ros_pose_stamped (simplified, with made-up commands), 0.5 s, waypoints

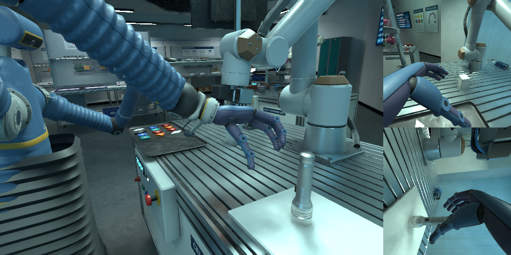R 654 -640 163, 27 -64 -72, 95 6 31, 76, tips 15 -4 142, 23 87 142, 6 87 142, -10 88 137. L 686 30 240, 18 -73 -66, -98 -10 -16, 116, tips 15 27 139, 23 -111 142, 6 -111 142, -11 -111 137. Camera 307 -1007 367, 39 88 -26, 91 -42 -5
right_pose: {position: {x: 0.6541, y: -0.6400, z: 0.1628}, orientation: {x: 0.674, y: 0.635, z: -0.130, w: 0.354}}
right_gripper: {position: 0.0760}
right_thumb: {thumb_x: 0.0149, thumb_y: -0.0041, thumb_z: 0.1422}
right_index: {index_x: 0.0229, index_y: 0.0866, index_z: 0.1422}
right_middle: {middle_x: 0.0059, middle_y: 0.0872, middle_z: 0.1420}
right_ring: {ring_x: -0.0104, ring_y: 0.0876, ring_z: 0.1374}
left_pose: {position: {x: 0.6864, y: 0.0303, z: 0.2396}, orientation: {x: 0.651, y: -0.636, z: 0.352, w: 0.218}}
left_gripper: {position: 0.1162}
left_thumb: {thumb_x: 0.0151, thumb_y: 0.0268, thumb_z: 0.1388}
left_index: {index_x: 0.0231, index_y: -0.1109, index_z: 0.1422}
left_middle: {middle_x: 0.0060, middle_y: -0.1108, middle_z: 0.1421}
left_ring: {ring_x: -0.0106, ring_y: -0.1115, ring_z: 0.1375}

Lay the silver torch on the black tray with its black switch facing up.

right_pose: {position: {x: 0.6826, y: -0.6436, z: 0.1394}, orientation: {x: 0.522, y: 0.711, z: -0.279, w: 0.381}}
right_gripper: {position: 0.0762}
right_thumb: {thumb_x: 0.0150, thumb_y: -0.0044, thumb_z: 0.1421}
right_index: {index_x: 0.0226, index_y: 0.0865, index_z: 0.1428}
right_middle: {middle_x: 0.0059, middle_y: 0.0874, middle_z: 0.1426}
right_ring: {ring_x: -0.0104, ring_y: 0.0874, ring_z: 0.1374}
left_pose: {position: {x: 0.6863, y: 0.0302, z: 0.2398}, orientation: {x: 0.651, y: -0.636, z: 0.353, w: 0.218}}
